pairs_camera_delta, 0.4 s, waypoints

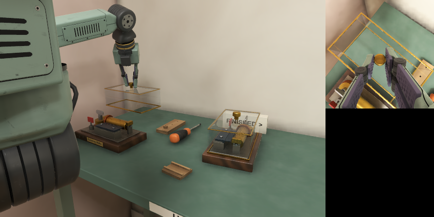R -121 -104 910, 3 72 70, 100 -3 0, 20. Base. Camera 1143, -3 -96 -28

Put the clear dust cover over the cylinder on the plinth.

position x=-45 y=-4 z=-107 rotation rx=-0.1 ry=-1.7 rz=-0.8 grip=-20 | base forward=+0 left=+0 turn_left=+0.0
